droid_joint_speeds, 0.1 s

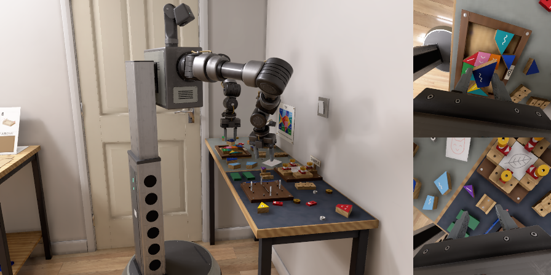R joints 84 74 -122 134 -40 -31 99, 350 -362 100, 28 18 -94, 55 -84 0, 60. L joints 94 2 -127 108 -54 -8 -94, 414 67 85, 0 0 -100, 96 -29 0, 43. Torso joints 840. Base. Camera -476 -1504 527, 41 88 -23, 90 -43 -1

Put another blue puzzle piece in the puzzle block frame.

[-0.04, 0.70, 0.05, -0.05, -0.09, 0.16, -0.12, 0.45, -0.03, -0.30, 0.01, 0.10, -0.03, -0.11, -0.31, 0.66, 0.000, 0.000, 0.000, 0.00]
